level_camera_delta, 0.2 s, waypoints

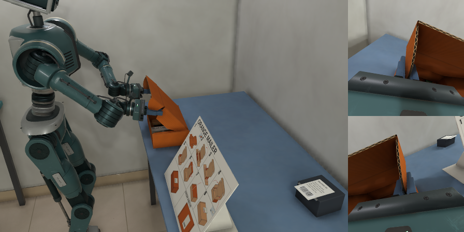R -79 686 1328, 98 17 4, 2 11 -99, 6. L -116 685 1567, 95 18 25, 27 -10 -96, 7. Base. Camera 1649, -1 47 88, 100 2 0

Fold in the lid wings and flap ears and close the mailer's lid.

R500502501499501501500 L501500499501500501499 B500500500
